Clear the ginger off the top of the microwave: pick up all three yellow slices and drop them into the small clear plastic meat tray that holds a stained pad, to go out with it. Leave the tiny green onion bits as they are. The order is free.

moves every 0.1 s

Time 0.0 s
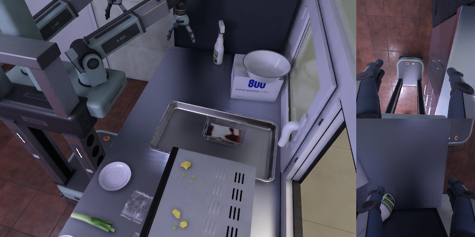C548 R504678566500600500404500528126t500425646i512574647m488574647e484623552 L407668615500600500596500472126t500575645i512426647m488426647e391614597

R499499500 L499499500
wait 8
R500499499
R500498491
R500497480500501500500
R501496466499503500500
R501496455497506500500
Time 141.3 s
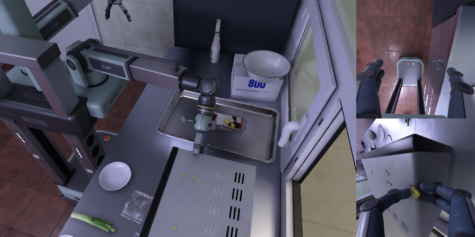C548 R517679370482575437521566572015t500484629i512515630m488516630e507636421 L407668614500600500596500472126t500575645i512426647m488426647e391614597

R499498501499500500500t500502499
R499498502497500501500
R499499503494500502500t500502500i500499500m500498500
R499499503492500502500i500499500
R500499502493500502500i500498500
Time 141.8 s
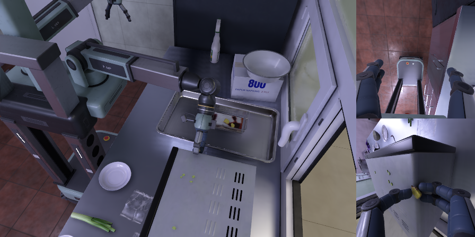C548 R517679370480571433520570568011t500485628i512514630m488514630e507638424 L407668614500600500596500472126t500575645i512426647m488426647e391614597

R500499502495500501500t500502500m500499500
Rm500499500
R499499501i500499500m500499500
Rt500503499i500499500m500499500
Rt500500501i500501501m500500501
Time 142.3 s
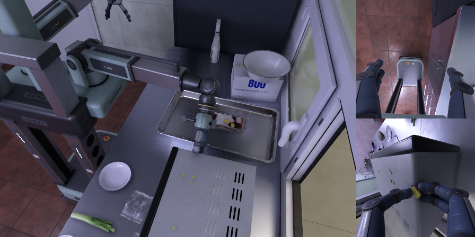C548 R517679370480568430519573565009t500486629i512512630m488513630e507639425 L407668614500600500596500472126t500575645i512426647m488426647e391614597

hold
R499498501498500501500
R499498501494500502500
R500497502490500503500
R500497502486500504500
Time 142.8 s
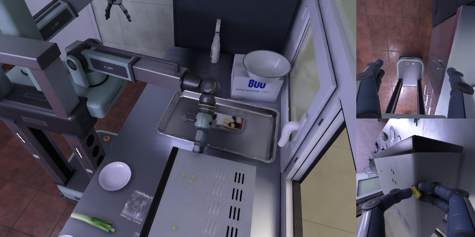C548 R517679370478563426518577561010t500486630i512513630m488513631e508642427 L407668614500600500596500472126t500575645i512426647m488426647e391614597

R500497502483500505500t500501500
R500498503482500505500
R500498503483500505500
R500498503487500504500
R500498502492500502500
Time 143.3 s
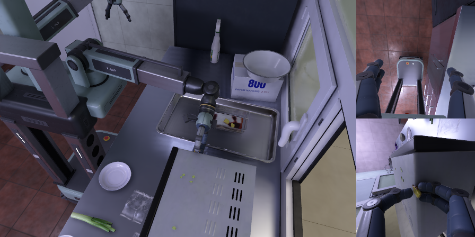C548 R517678371475542413512591540009t500487630i512513630m488513631e510652434 L407668614500600500596500472126t500575645i512426647m488426647e391614597

R499498501
hold
hold
hold
Rt500505500i500495500m500495500
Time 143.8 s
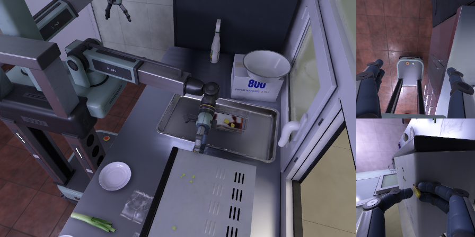C548 R517678371474539412511592538009t500487630i512513630m488513631e510653435 L407668614500600500596500472126t500575645i512426647m488426647e391614597

hold
Ri500495500m500495500
R499498500t500499499i500498500m500495500
Rt500501499m500499500
Rt500503498i500498499m500499499
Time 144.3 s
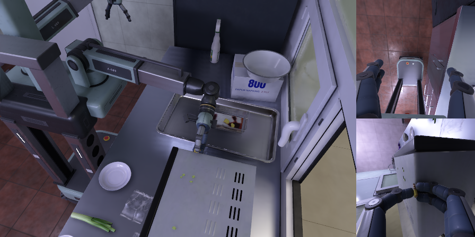C548 R518678371474539412511592538003t500489630i512509631m488508631e510653435 L407668614500600500596500472126t500575645i512426647m488426647e391614597

hold
R498498500m500498499
R498497500
hold
R499497500
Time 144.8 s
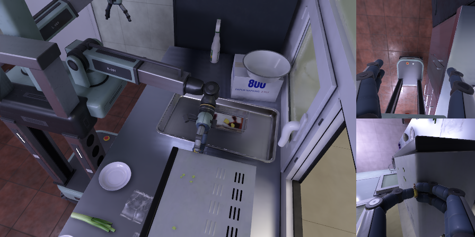C548 R517677371474539412511592538001t500490630i512508630m488508630e510653435 L407668614500600500596500472126t500575645i512426647m488426647e391614597

hold
hold
hold
R501498507
R503496513
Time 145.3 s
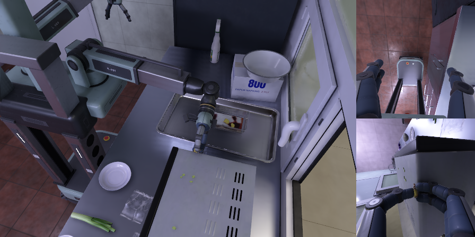C548 R517677371474539412511592538001t500490630i512508630m488508630e510652435 L407668614500600500596500472126t500575645i512426647m488426647e391614597

R506495522
R509494529501500500500
R512494537505500499500
R515494544509500497500
R517495549514500495500
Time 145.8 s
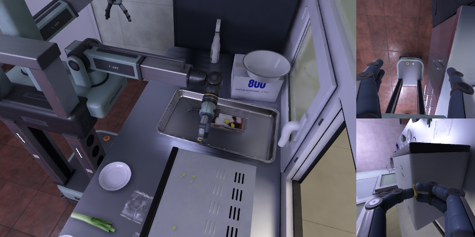C548 R522675384475544414512590542001t500490630i512508630m488508630e513649445 L407668614500600500596500472126t500575645i512426647m488426647e391614597

R519496552518499493500
R521498553520499493500
R521500553521499493500
R522503553522499493500
R522505553522500493500
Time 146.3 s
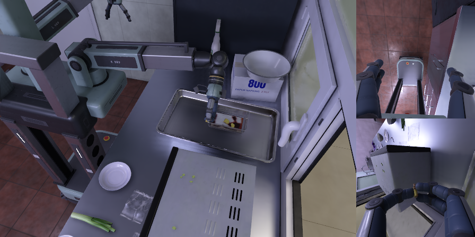C548 R531676408482569430520572566001t500490630i512508630m488508630e518636456 L407668614500600500596500472126t500575645i512426647m488426647e391614597

R522508552522500492500
R522511551521500492500
R522514550521499492500
R522517549521499492500
R521521548522499493500
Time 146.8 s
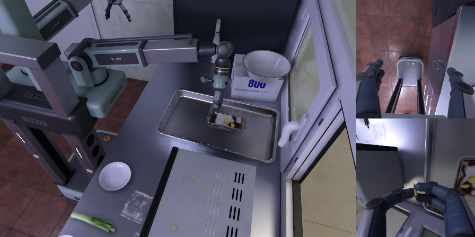C548 R542682431492589456526544586001t500490630i512508630m488508630e522631462 L407668614500600500596500472126t500575645i512426647m488426647e391614597

R521524546522499493500
R520528543522499492500
R519532540522499492500
R518538537522500492500
R517542534521500493500
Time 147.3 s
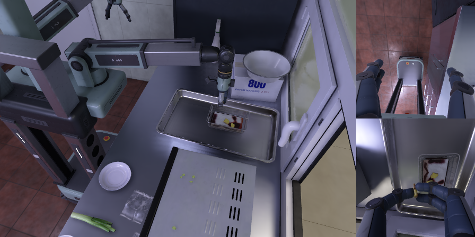C548 R551696451502599488528511595001t500490630i512508630m488508630e525638463 L407668614500600500596500472126t500575645i512426647m488426647e391614597

R515547530516500494500
R514551526511499495500
R511551521506499497500
R508548516
R505541510
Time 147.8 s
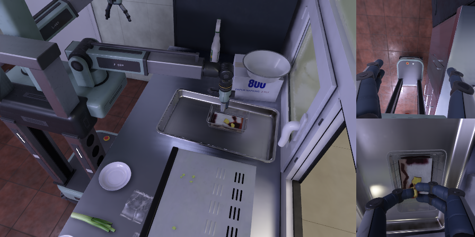C548 R557716461508600504528494596001t500490630i512508630m488508630e528656464 L407668614500600500596500472126t500575645i512426647m488426647e391614597

R503534506
R501525503
R500517502
R499509501
Ri500498499
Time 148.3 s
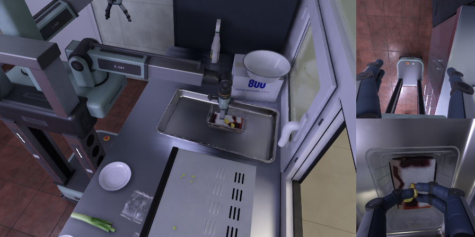C548 R559730463508600504528493596001t500490630i512508630m488508630e529666465 L407668614500600500596500472126t500575645i512426647m488426647e391614597

hold
hold
Rm500499500
Rt500501500i500499500m500499500
Rt500499500i500501500m500501500
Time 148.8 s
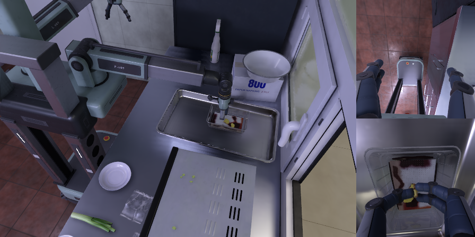C548 R559730463509600504528493596001t500490630i512508630m488508630e529666465 L407668614500600500596500472126t500575645i512426647m488426647e391614597

Rt500496500i500504500m500503500
Rt500494500i500506500m500506500
Rt500483499i500517500m500517500
Rt500484500i500517500m500516500
Rt500488501i500513500m500513500
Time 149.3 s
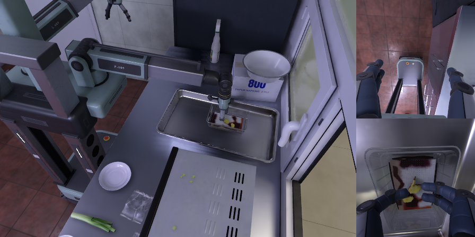C548 R559730463509600504528493596029t500475630i512522630m488521631e529666465 L407668614500600500596500472126t500575645i512426647m488426647e391614597

Rt500495501
hold
hold
Rt500501499
hold
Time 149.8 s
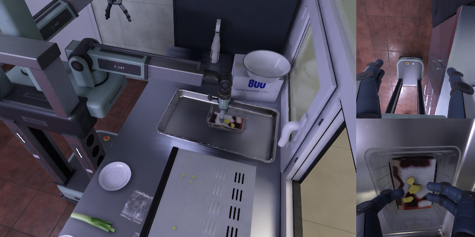C548 R559730463509600504528493596040t500470630i512528630m488527631e529666465 L407668614500600500596500472126t500575645i512426647m488426647e391614597

hold
hold
hold
hold
hold
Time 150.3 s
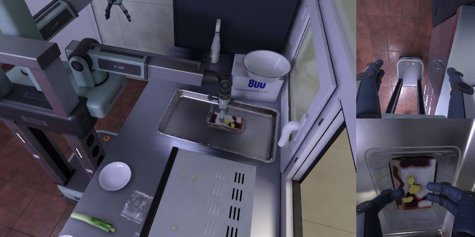C548 R559730463509600504528493596039t500471629i512528630m488528631e529666465 L407668614500600500596500472126t500575645i512426647m488426647e391614597

hold
hold
hold
hold
hold
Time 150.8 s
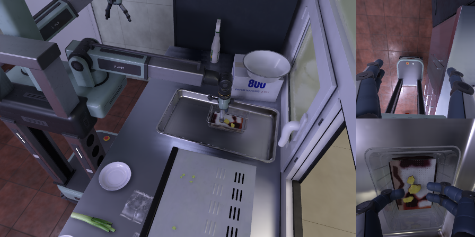C548 R559730463509600504528493596039t500471629i512528630m488528631e529666465 L407668614500600500596500472126t500575645i512426647m488426647e391614597

hold
hold
R499489500t500498500i500502500m500503500
R498480498t500497500i500503500
R496468492
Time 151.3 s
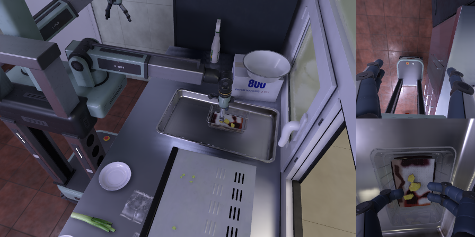C548 R558726463509600504528493596043t500469629i512530630m488530631e528664465 L407668614500600500596500472126t500575645i512426647m488426647e391614597

R492463484
R487461473498500501500
R482464462496500503500
R479472453493501504500
R476482447490501506500
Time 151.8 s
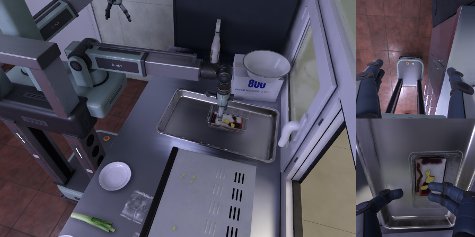C548 R552712448506600499528499596045t500468629i512531630m488530631e525651456 L407668614500600500596500472126t500575645i512426647m488426647e391614597

R475494446489501506500
R475504446488500507500
R475515448488500507500
R477525452488500506500
R481534459490500505500
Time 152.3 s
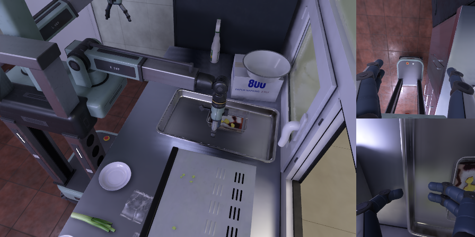C548 R541717424496598482528519594045t500468629i512531630m488530631e520655444 L407668614500600500596500472126t500575645i512426647m488426647e391614597

R485540467493500504500
R489540478496500502500
R493537487
R496528494499500500500
R498520498
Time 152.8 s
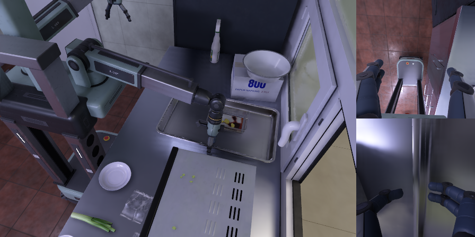C548 R538734416493597477527524593045t500468629i512531630m488530631e519669439 L407668614500600500596500472126t500575645i512426647m488426647e391614597

R499510500
hold
hold
hold
R498499498
R497499495
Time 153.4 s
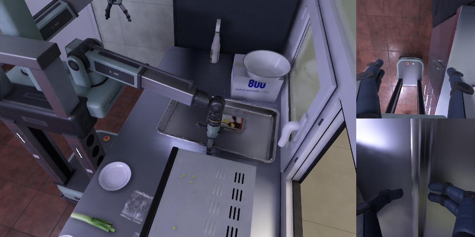C548 R537736415493597477527524593045t500468629i512531630m488530631e518672439 L407668614500600500596500472126t500575645i512426647m488426647e391614597

R497499492
R497498491
R496498490
R495498488
R494499485i500498500
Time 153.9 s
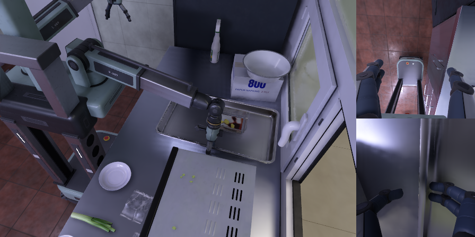C548 R536735411493597477527524593047t500468629i512533631m488532631e517672435 L407668614500600500596500472126t500575645i512426647m488426647e391614597

R494499483i500497500
R494499481
R493499479i500496500m500498500
R493499478
R492499479
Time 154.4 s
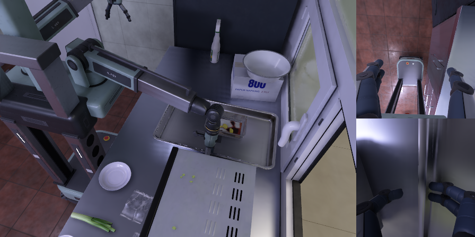C548 R534736403493597477527524593046t500468629i512532631m488531631e516672428 L407668614500600500596500472126t500575645i512426647m488426647e391614597

R493499480i500496499
R493499480m500499499
R493499481
R493498482
R494498484
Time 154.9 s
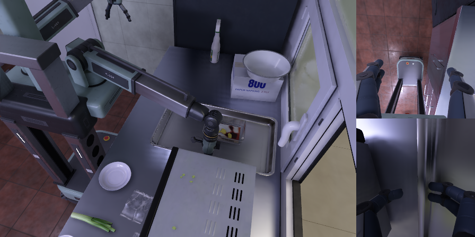C548 R531736394493597477527524593045t500468629i512531631m488530630e514672421 L407668614500600500596500472126t500575645i512426647m488426647e391614597

R495498487i500496500m500499500
R496498489
R496498491
R497499494m500500501
Rm500501500
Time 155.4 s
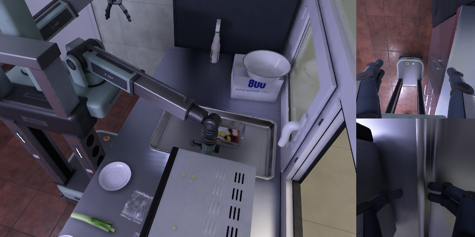C548 R530735390493597477527524593045t500468629i512530631m488530630e513672417 L407668614500600500596500472126t500575645i512426647m488426647e391614597

Ri500497499
hold
hold
R500490503t500496505i500509513m500511513
R501480506t500486514i500522518m500521516
R500467510t500475515i500535514m500532513
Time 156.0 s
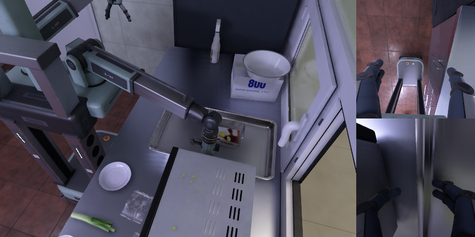C548 R530732391493597477527524593070t500459639i512546646m488547644e512670417 L407668614500600500596500472126t500575645i512426647m488426647e391614597

R498457512t500465510i500530505m500528506
R494449515t500472504
R490444518501500500500t500484500i500510498m500510499
R485443523503500499500t500494499m500505499
R481446528505500498500
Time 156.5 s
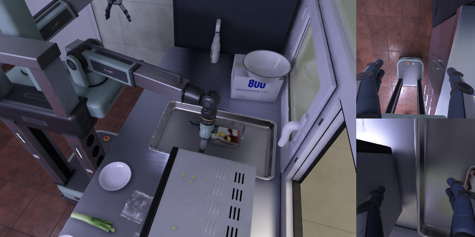C548 R526709399494598479527522594126t500426646i512573647m488573647e509652423 L407668614500600500596500472126t500575645i512426647m488426647e391614597

R477451534507500498500
R474456539507500498500t500499500i500501500
R473462542507500498500
R473468542507500499500
R475475538506500499500
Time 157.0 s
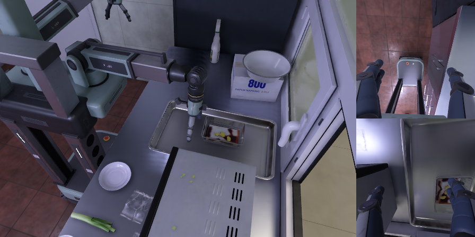C548 R515692416497599489528511595126t500425646i512574647m488574646e496636433 L407668614500600500596500472126t500575645i512426647m488426647e391614597

R479481533505500499500
R484487526504500499500
R489491519
R493495510
hold
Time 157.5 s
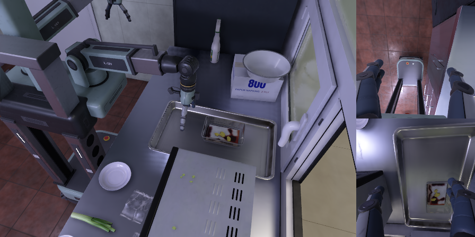C548 R510688425498600493528507596126t500425646i512574647m488574646e488631440 L407668614500600500596500472126t500575645i512426647m488426647e391614597

hold
hold
hold
hold
hold
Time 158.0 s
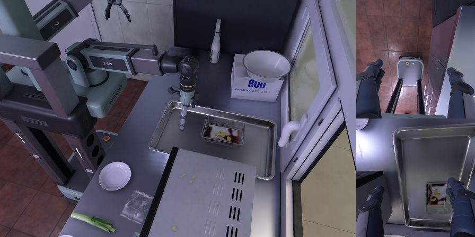C548 R510688425498600493528507596126t500425646i512574647m488574646e488631440 L407668614500600500596500472126t500575645i512426647m488426647e391614597

hold
hold
hold
hold
hold
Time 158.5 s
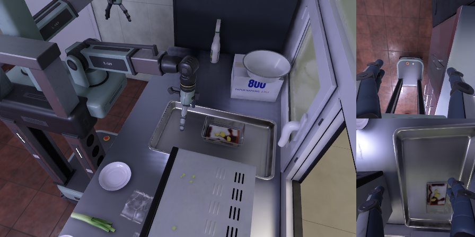C548 R510688425498600493528507596126t500425646i512574647m488574646e488631440 L407668614500600500596500472126t500575645i512426647m488426647e391614597

done
